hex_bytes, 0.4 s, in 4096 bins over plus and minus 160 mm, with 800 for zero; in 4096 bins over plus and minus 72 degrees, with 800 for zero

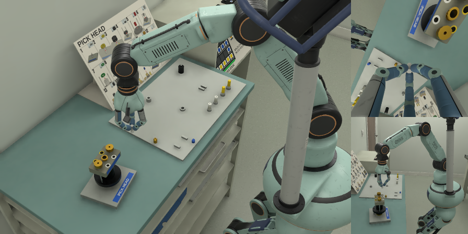R -132 869 841, 0 100 0, -88 0 47, 7, tips 0 -12 146, 9 6 146, -10 6 146. Base. Camera 1041, 1 70 71, 100 -1 0

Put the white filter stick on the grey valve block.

C3487A67E7FE80276CFFF800800800800800800800800800800800800
